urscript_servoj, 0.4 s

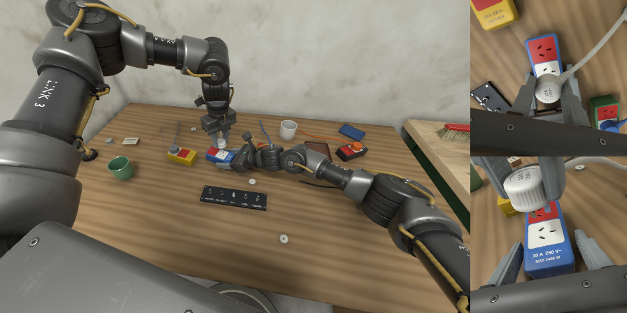R joints 67 2 -89 72 -22 1 -115, 559 216 19, 13 89 -45, 99 -15 0, 73. L joints 111 26 -119 94 -70 18 33, 562 230 101, 0 0 -100, 84 -55 0, 35. Torso joints 699. Base. Head 19 47. Camera 125 26 544, 64 22 -74, 32 -95 0
servoj([1.1748, 0.0383, -1.5615, 1.2626, -0.3801, 0.0260, -2.0028]) # right
rq_move(86) # right
servoj([1.9453, 0.4463, -2.0689, 1.6381, -1.2179, 0.3153, 0.5846]) # left
rq_move(173) # left
set_torso([0.699])
set_base([0.000, 0.000, 0.0000])
set_head([0.3269, 0.8289])

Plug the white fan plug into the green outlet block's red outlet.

servoj([1.1864, 0.0537, -1.5535, 1.2954, -0.3903, 0.0135, -1.9888]) # right
rq_move(75) # right
servoj([1.9627, 0.4464, -2.0629, 1.6392, -1.2309, 0.3305, 0.5834]) # left
rq_move(255) # left
set_base([0.000, 0.000, 0.0004])
